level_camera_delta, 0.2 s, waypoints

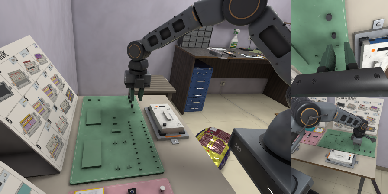R -8 325 656, 0 100 -1, 97 0 23, 22. Base. Camera 1192, 4 44 90, 100 -9 0

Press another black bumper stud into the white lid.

R486515518500500501500 B500500500
